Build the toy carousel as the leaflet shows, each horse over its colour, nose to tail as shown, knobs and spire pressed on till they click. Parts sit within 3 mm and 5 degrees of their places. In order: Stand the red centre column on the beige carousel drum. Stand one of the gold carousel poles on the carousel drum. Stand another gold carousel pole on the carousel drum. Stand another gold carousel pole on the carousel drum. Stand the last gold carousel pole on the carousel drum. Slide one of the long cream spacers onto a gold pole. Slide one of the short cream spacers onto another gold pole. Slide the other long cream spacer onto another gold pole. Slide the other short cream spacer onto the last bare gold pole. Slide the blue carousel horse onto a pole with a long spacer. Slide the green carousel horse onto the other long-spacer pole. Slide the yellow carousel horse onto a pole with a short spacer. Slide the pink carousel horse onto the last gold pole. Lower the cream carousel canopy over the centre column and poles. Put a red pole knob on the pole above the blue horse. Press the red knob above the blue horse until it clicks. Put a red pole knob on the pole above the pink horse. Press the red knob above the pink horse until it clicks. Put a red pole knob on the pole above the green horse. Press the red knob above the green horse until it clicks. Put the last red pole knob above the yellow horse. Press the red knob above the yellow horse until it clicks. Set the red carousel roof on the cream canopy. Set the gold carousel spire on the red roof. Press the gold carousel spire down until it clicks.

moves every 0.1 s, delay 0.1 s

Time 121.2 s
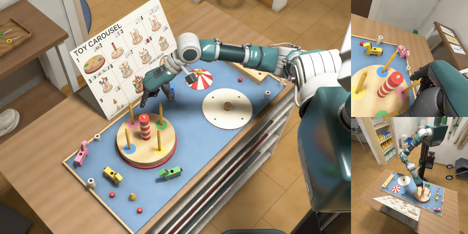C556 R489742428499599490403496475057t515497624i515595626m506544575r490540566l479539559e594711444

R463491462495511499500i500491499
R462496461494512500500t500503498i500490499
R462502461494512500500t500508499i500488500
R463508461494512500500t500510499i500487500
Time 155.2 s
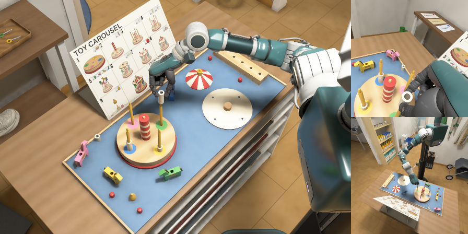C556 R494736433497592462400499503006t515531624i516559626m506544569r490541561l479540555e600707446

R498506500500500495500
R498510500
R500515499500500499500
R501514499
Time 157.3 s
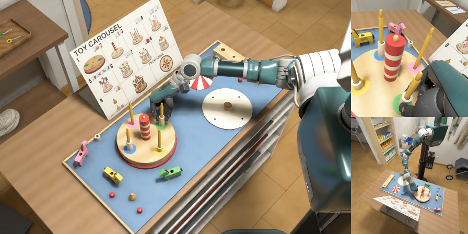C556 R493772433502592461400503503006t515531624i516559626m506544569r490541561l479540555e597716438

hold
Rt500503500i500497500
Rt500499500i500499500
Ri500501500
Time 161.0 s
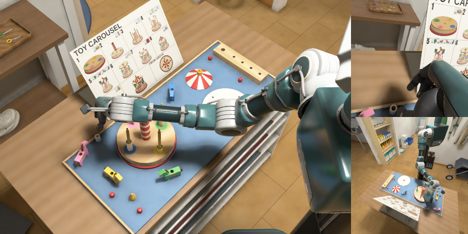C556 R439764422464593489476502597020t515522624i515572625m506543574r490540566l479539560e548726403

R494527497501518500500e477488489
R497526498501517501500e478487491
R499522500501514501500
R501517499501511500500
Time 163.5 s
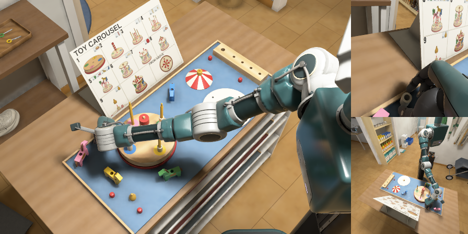C556 R435786421463593502511502599014t515526624i515568625m506543574r490540566l479539560e531717393

Rt500504500i500497500
Rt500503500i500497500
Rt500503500i500497500
Rt500503500i500496500
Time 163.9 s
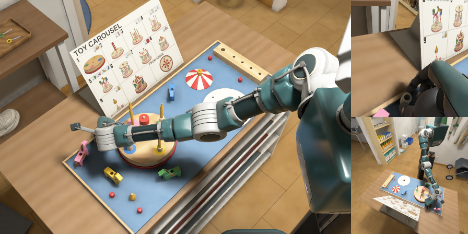C556 R435786421463593502511502599007t515531624i516564625m506543574r490540566l479539560e531717393

Rt500503500i500496500
Rt500502499i500498499r500500499l500500499
Rt500503499i500498499m500500497r500500497l500500498
R502498499t500505499i500496499l500500497
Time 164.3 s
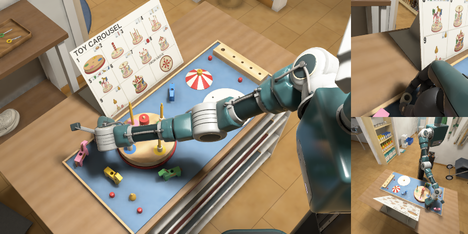C556 R435786421463593502511502599006t515532624i515563625m506543574r490540566l479539559e531717393

R502490499m500500497r500500497
R502478499m500500497l500501498
R503465499500499500500i501495499r500501498l500501498
R504455500500497500500
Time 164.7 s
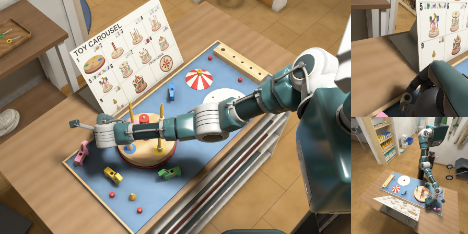C556 R436778421463593501511503599006t515532624i515563625m506544569r490540562l479540556e535720394

R508449502500493500500
R512449504500489500500
R517457505500485500500e524509524
R519468506500482500500e526507528
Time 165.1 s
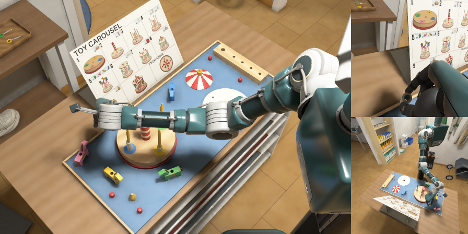C556 R439759422463593497498503600006t515532624i516562625m506544569r490541561l478540555e541723398

R520478507500481500500e528506528
R520484507500481500500
R520486506500480500500
R520486506499480501500
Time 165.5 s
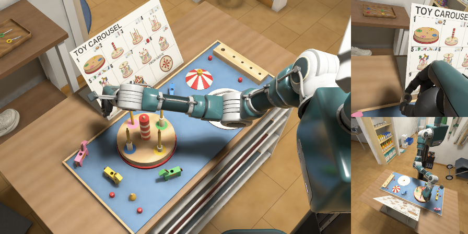C556 R448750426465593487471503596006t515532624i516562625m506544569r490541561l478540555e553726410

R519486506499481501500
R520486507500481500500
R520486507500481500500
R520486507499481500500
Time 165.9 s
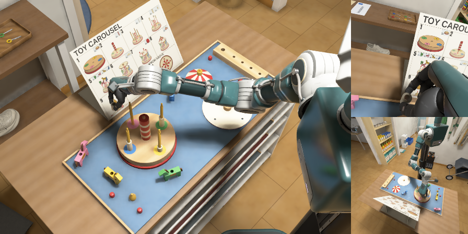C556 R456744429469592477444502583006t515532624i516562625m506544569r490541561l478540555e564725422

R519486507499481500500
R519486507499481501500
R517489506500481501500
R514495504500483500500
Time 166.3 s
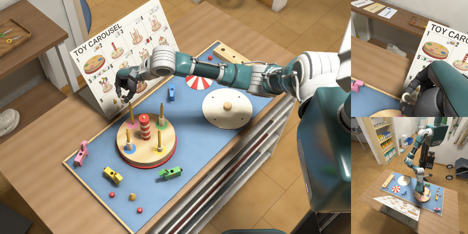C556 R465738432477592468421502561006t515532624i516562625m506544569r490541561l478540555e576718436

R509501502499485500500
R505506501499489500500
R502505500500493500500
hold
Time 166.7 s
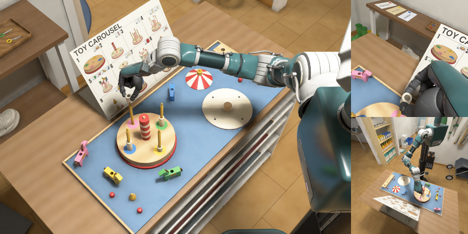C556 R468740433483592464412502547006t515532624i516562625m506544569r490541561l478540555e579715440

R502500499
hold
Rt502505499i500496499m500500499
hold
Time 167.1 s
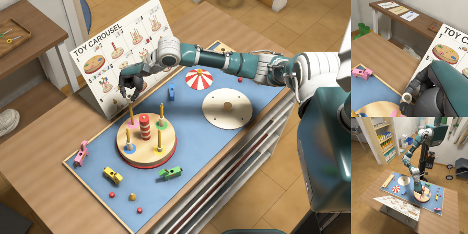C556 R468740433483592464411502546006t515532624i516562625m506544569r490541561l478540555e579715440

hold
R500502499501500501500
R500505499502500501500
R501510499
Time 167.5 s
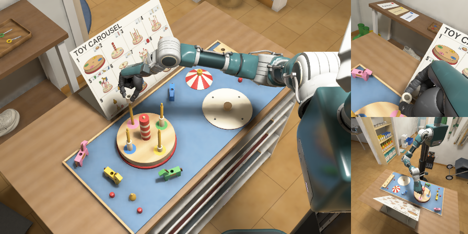C556 R467741433483592465411501546006t516533624i515563625m507544568r490541561l478540555e579715440

R501513500
R501513500
R502511499t499504499
hold
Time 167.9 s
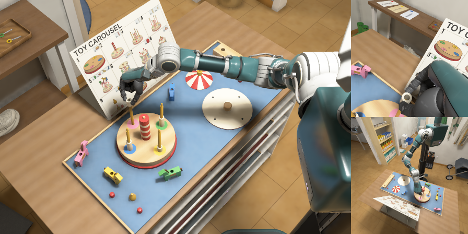C556 R467746434483592465411500546006t516533624i515563625m507544568r490541561l478540555e580716439

R501501499
hold
hold
R501513499
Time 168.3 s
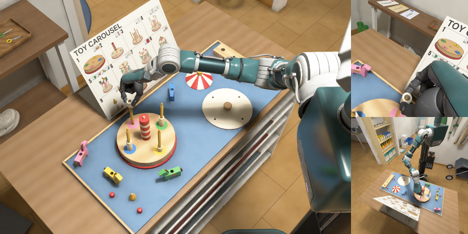C556 R467748434482592465411500546006t515533624i515563625m507544568r490541561l478540555e580717438

R502527499
R502536498
R502537499
R502536499501500501500
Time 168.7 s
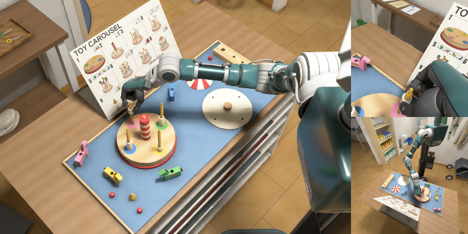C556 R467759433483592465411501546006t515533624i515563625m507544568r490541561l478540555e581719436

R502533499
R502526499
R501518499
R501512499
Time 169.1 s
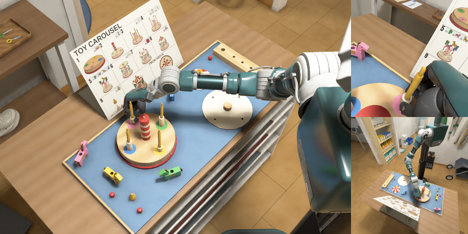C556 R468773433482592466411500546006t515533624i515563625m507544568r490541561l478540555e581722432

R501508499
R501504499
hold
hold
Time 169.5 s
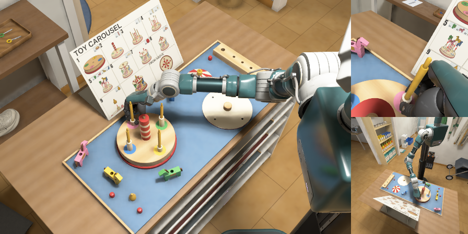C556 R467776433482592466411499546006t515533624i515563625m507544568r490541561l478540555e581723430

Rt500502499i500498499
Rt500499500i500499500
Ri500501500
Rt500499500i500502500
Rt500498500i500503500
Rt500497500i500503500
R501499499t500492500i500507500m500500502r500500502l500500501
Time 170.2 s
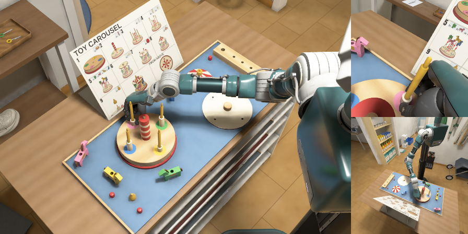C556 R467776433482592466411500546009t515531624i515565625m507544568r490541561l478540555e581723430

Ri500505500l500500502
Rm500501503r500500502
Rm500500502r500500502l500500502
Rm500500502r500500502
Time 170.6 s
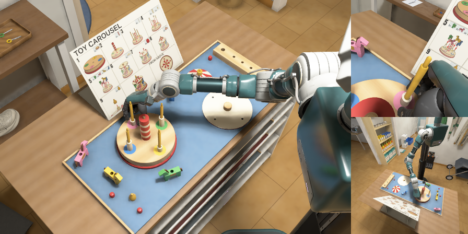C556 R467776433482592466411499546019t515523624i515571626m507544571r490541563l478540557e581723430

Rm500500502r500500502
R501492499m500500502
R501479499m500500502l501499501
R501465499
R501455499
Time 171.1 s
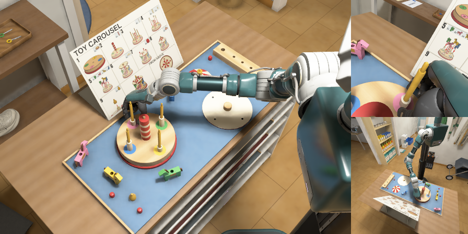C556 R467772433482592466411499546020t515523624i515571626m507544573r490541566l478540559e581722431

R501449499
R501446499
R508460508500497499500
R520486523502492498500
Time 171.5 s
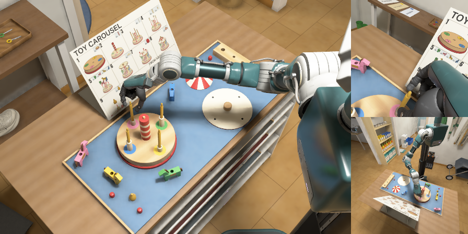C556 R468751434482592466411499546020t515523624i515571626m507544574r490541566l479539559e582718437

R529508534504489498500
R532517538505488498500
R531520538505488498500
R531521537505488498500
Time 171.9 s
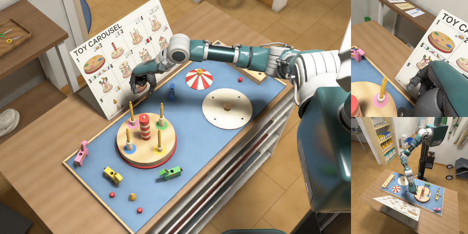C556 R478752447489594469406500533020t515523624i515571626m507544574r490541566l479539559e590709446

R531521537505489498500
R532520537506489498500
R531520536506489498500
R528519533505489499500
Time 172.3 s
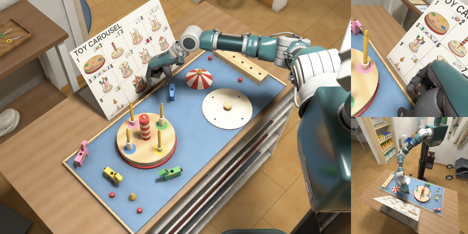C556 R491761464496597475401500516020t515523624i515571626m507544574r490541566l479539559e595704450

R524515527504491499500
R519512520503493499500
R512507513503495499500
hold
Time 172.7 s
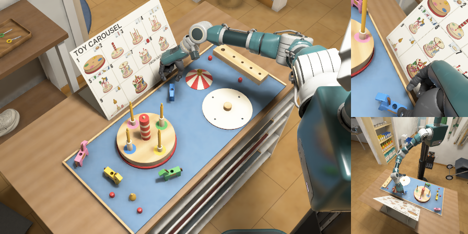C556 R501768477500598480400500503020t515523624i515571626m507544574r490541566l479539559e596703450

hold
hold
hold
R500510498
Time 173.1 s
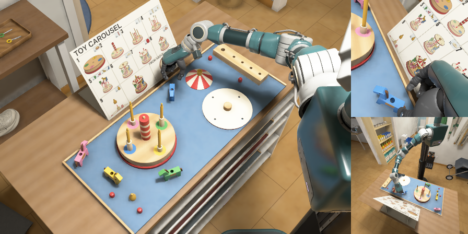C556 R502769478500598481400501501020t515523624i515571626m507544574r490541566l479539559e596703450

R500521497
R500526497
R501524498
R501519499
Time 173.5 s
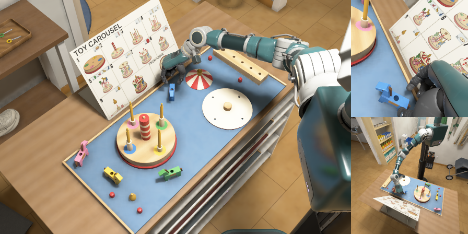C556 R502776477501598481400501501020t515523624i515571626m507544574r490541566l479539559e593706448

R501514498
R501506499
R501501499
hold
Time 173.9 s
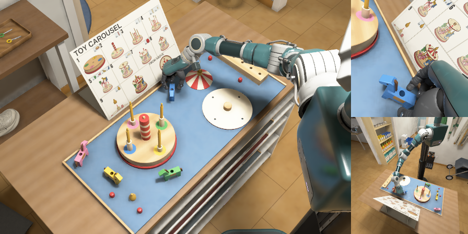C556 R502783477500598481400500501020t515523624i515571626m507544574r490541566l479539559e590709446

hold
Rt500505500i499495500
hold
Rt500505500i500494500
Rt500504500i501494500
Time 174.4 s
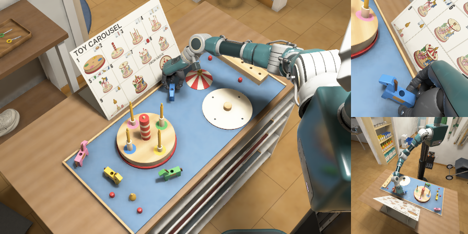C556 R502783477500598481400500501013t515527624i515567626m507544574r490541566l479539559e590709446

Rt500504500i501494500
Rt500504500i501494500
Rt500501499i500497499
Rt501505499i501494498m500500499r500500499l500500499
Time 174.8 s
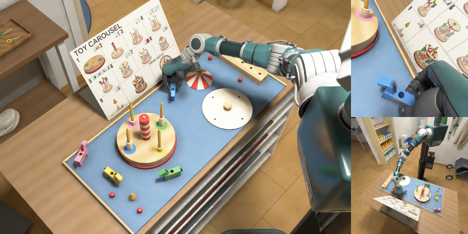C556 R502783477500598481400500501008t515530625i516562626m507544574r490541566l479539559e590709446

Rt501507498i501492497m500500497r500500497l500500497
Rt501508498
Rm500500497r500500497l501500498
Rm500500497r500500497l501501498
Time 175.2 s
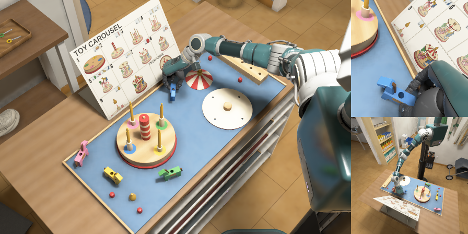C556 R502783477500598481400500501007t515530624i516561625m507544571r490541563l479539556e590709446

R501492498m500500497l500501498
R500479496m500500497r500500497l500500498
R495468490500497500500m500500497l500500498
R490462481500492500500
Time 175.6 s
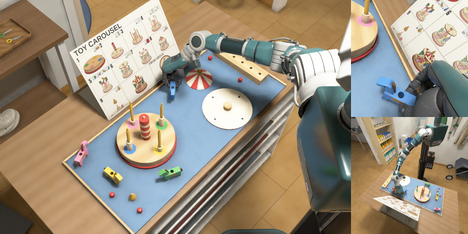C556 R501777477500598481400500500007t515530624i516561625m507544567r490540560l479540554e592708447

R486460473500490500500t500507498m500501498r499501499l500501499
R484459470499489500500
R484459469499488500500
R483459469499488501500r500501499
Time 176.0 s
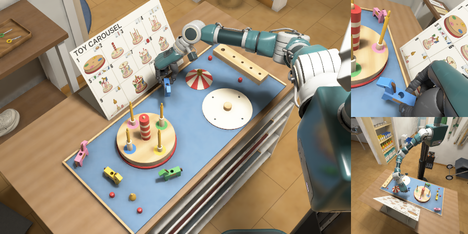C556 R496761466503598482401501485008t515530624i516561625m507545565r490541558l478541553e594702451

R483461468499488501500
R482463466500488500500
R480467463500488500500
R479472461499487500500
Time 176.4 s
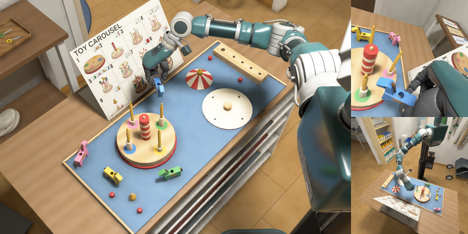C556 R488744452506598483406500467008t515530624i516561625m507545565r490542558l478541552e589697455

R478478458499487500500
R476484456499487500500
R475491454500487500500
R475497453500487501500
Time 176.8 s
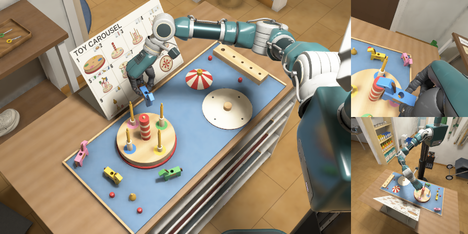C556 R478736434510598484414500449008t515530624i516561625m507545565r490542558l478541552e577696455

R476501455499488501500
R479505459499490500500
R482506466500492500500
R487505474500494501500
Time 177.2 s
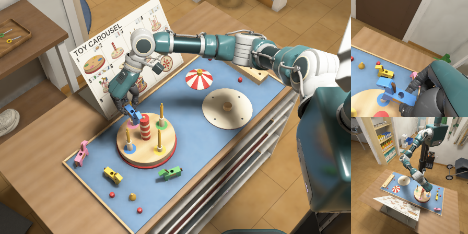C556 R468737415512598486424500435008t515530624i516561625m507545565r490542558l478541552e561701448

R492502484500496501500
R498501493
hold
hold
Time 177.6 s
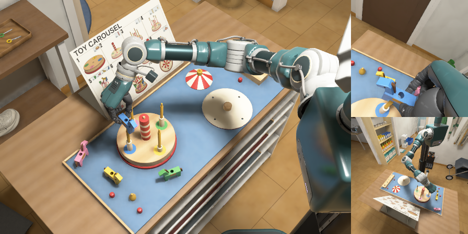C556 R465738410512598486427500431008t515530624i516561625m507545565r490542558l478541552e555703444

hold
R500503497500500498500
R498506496501500495500
R497507496501500495500
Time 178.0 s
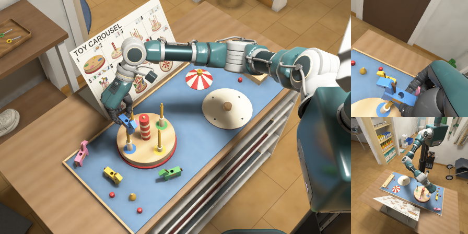C556 R465740409516598487427502431008t515530624i516561625m507545565r490542558l478541552e554703443

R498507497501500496500
R501512498
R501516499
R502516500
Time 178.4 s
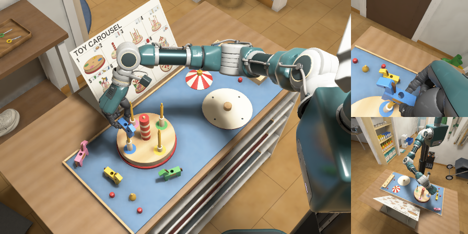C556 R464744408519597488428506431008t515530624i516561625m507545565r490542558l478541552e552704441

R502511499
R501505499
hold
R501499499
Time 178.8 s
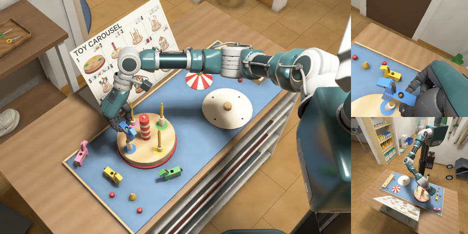C556 R464748409519597487428505431008t515530624i516561625m507545565r490542558l478541552e552705440

hold
R502501499
R502511499
R501522499
R501527499
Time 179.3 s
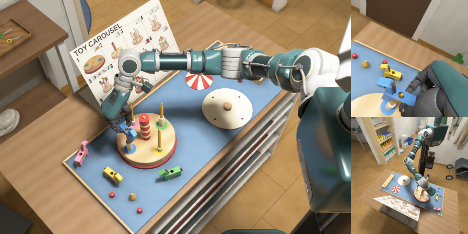C556 R464752408519597487428505431008t515530624i516561625m507545565r490542558l478541552e552706440

R501524499501501500500
R501518499t502508498
R501512499
R501509499
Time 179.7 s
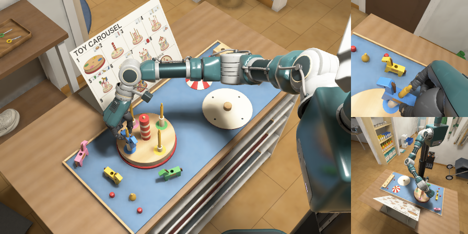C556 R464761408520597488427506432008t515530624i516561625m507545565r490542558l478541552e552709437

R501508499
hold
hold
R502499499
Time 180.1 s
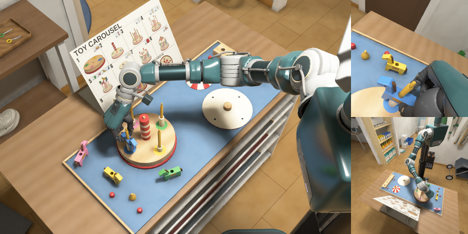C556 R464764408519597488427506432008t516530624i516561625m507545565r490542558l478541552e552710435

Rt500507498
hold
hold
R501499498500497500500
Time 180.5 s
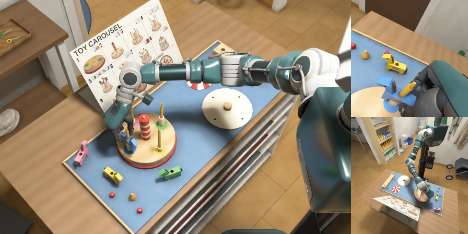C556 R464764408519597488427506432008t515530624i516561625m507545565r490542558l478541552e552710436

R501499498500495500500
hold
hold
hold
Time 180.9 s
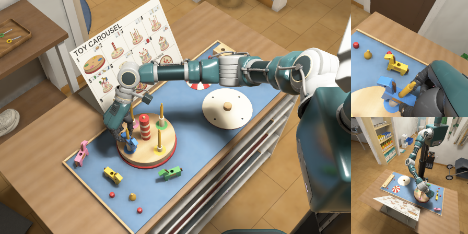C556 R464764408520597489430506429008t515530624i516561625m507545565r490542558l478541552e551709435

Rt500504499i500497499
Rt501500500i500499500
Rt500499500i500501500
Rt500498500i500501500
Rt500498500i500502500
Rt500497500i500503500
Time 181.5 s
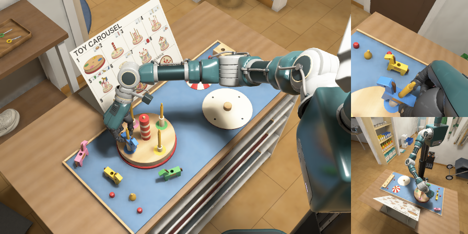C556 R464764408520597489430506429011t515528624i515563625m507545565r490542558l478541552e551709435

Rt500494500i500508500m500500502r500500502l500499502
Rt500496500l501498503
Rm500498505r500499506l501497503
Rt500499500m499499507l501498503
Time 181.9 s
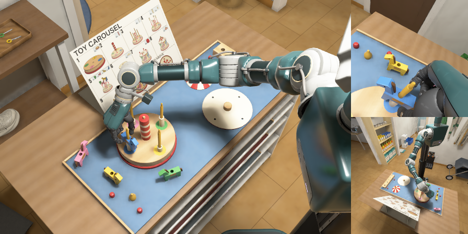C556 R464764408520597489430506429019t515523624i515570625m507545567r490542560l479539555e551709435

R501492499r500499505l500500502
R501479499m500500502r500500502l500500501
R501464499m500500501r500500502l500500501
R501453498m500500501l500500501
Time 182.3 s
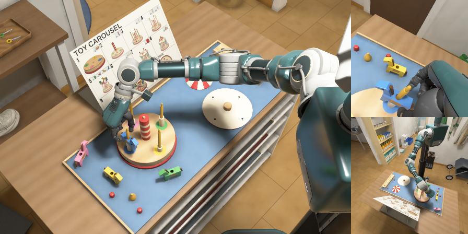C556 R464758408520597489430506429020t515522624i516571625m506544573r490541565l479538557e551708436

R506461495500495501500
R513482489500487501500m500500501l500501501
R518501484499482501500
R520510483499481502500
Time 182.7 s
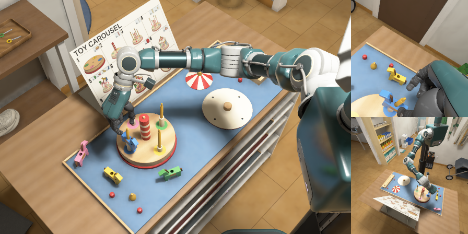C556 R467746406519598491439505421020t515522624i516571625m506543574r490541566l478539559e552705440

R520513484500481502500l501500501
R521514484500481502500
R520513484500481502500
R520513484500481502500
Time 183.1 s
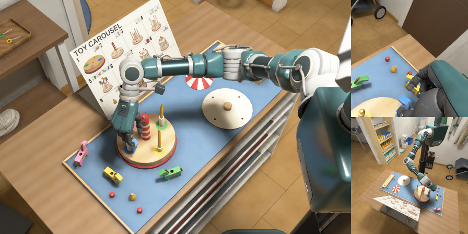C556 R476752400517598496464503407020t515522624i516571625m506543574r490541566l479539560e553707439

R520514484499481502500
R520514484499481502500
R521513485499480502500
R521513485499480502500
